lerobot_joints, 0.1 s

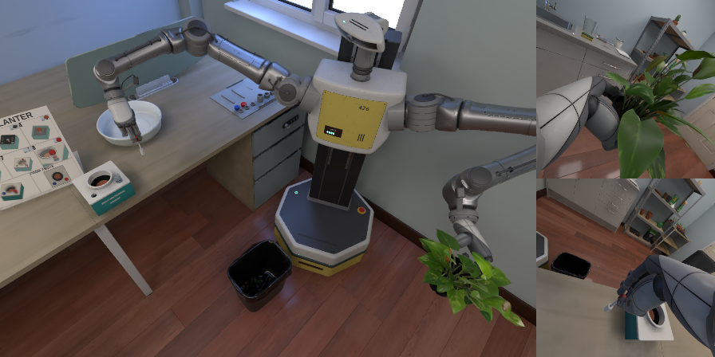R joints 22 114 -42 68 156 -76 -83, 397 -738 925, 0 1 -100, 70 71 0, 2, tips 17 41 134, 26 60 136, 6 58 135, -11 46 60. L joints 100 94 -98 133 -152 61 -10, 619 334 982, 78 -45 -43, -50 -87 0, 71, tips 12 -8 134, 25 -100 137, 8 -92 135, -11 -47 60. Torso joints 556. Base. Camera 1055 12 1681, -62 -21 -75, -33 94 1
{"right_j1.pos": 22.3, "right_j2.pos": 114.5, "right_j3.pos": -41.5, "right_j4.pos": 68.2, "right_j5.pos": 156.3, "right_j6.pos": -76.4, "right_j7.pos": -82.6, "right_grip.pos": 2, "right_thumb_x.pos": 16.9, "right_thumb_y.pos": 40.6, "right_thumb_z.pos": 133.7, "right_index_x.pos": 25.5, "right_index_y.pos": 60.0, "right_index_z.pos": 135.5, "right_middle_x.pos": 6.2, "right_middle_y.pos": 58.4, "right_middle_z.pos": 135.0, "right_ring_x.pos": -10.7, "right_ring_y.pos": 46.2, "right_ring_z.pos": 60.0, "left_j1.pos": 100.3, "left_j2.pos": 94.1, "left_j3.pos": -98.3, "left_j4.pos": 132.7, "left_j5.pos": -151.7, "left_j6.pos": 61.3, "left_j7.pos": -10.3, "left_grip.pos": 69, "left_thumb_x.pos": 11.7, "left_thumb_y.pos": -8.3, "left_thumb_z.pos": 133.8, "left_index_x.pos": 24.9, "left_index_y.pos": -99.8, "left_index_z.pos": 137.3, "left_middle_x.pos": 7.6, "left_middle_y.pos": -92.1, "left_middle_z.pos": 135.2, "left_ring_x.pos": -10.7, "left_ring_y.pos": -47.0, "left_ring_z.pos": 60.2, "t1.pos": 556.0, "forward.pos": 0.0, "left.pos": 0.0, "turn_left.pos": 0.0}

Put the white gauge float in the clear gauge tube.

{"right_j1.pos": 22.9, "right_j2.pos": 113.4, "right_j3.pos": -39.7, "right_j4.pos": 67.9, "right_j5.pos": 153.3, "right_j6.pos": -72.8, "right_j7.pos": -75.5, "right_grip.pos": 0, "right_thumb_x.pos": 17.9, "right_thumb_y.pos": 54.4, "right_thumb_z.pos": 128.7, "right_index_x.pos": 23.7, "right_index_y.pos": 52.0, "right_index_z.pos": 132.5, "right_middle_x.pos": 6.6, "right_middle_y.pos": 52.6, "right_middle_z.pos": 132.0, "right_ring_x.pos": -10.7, "right_ring_y.pos": 46.1, "right_ring_z.pos": 60.4, "left_j1.pos": 100.4, "left_j2.pos": 94.2, "left_j3.pos": -98.2, "left_j4.pos": 132.7, "left_j5.pos": -151.7, "left_j6.pos": 61.3, "left_j7.pos": -10.4, "left_grip.pos": 54, "left_thumb_x.pos": 5.7, "left_thumb_y.pos": -24.3, "left_thumb_z.pos": 131.8, "left_index_x.pos": 24.9, "left_index_y.pos": -99.8, "left_index_z.pos": 137.3, "left_middle_x.pos": 8.1, "left_middle_y.pos": -78.1, "left_middle_z.pos": 133.2, "left_ring_x.pos": -10.7, "left_ring_y.pos": -47.0, "left_ring_z.pos": 60.2, "t1.pos": 556.1, "forward.pos": 0.0, "left.pos": 0.0, "turn_left.pos": 0.0}
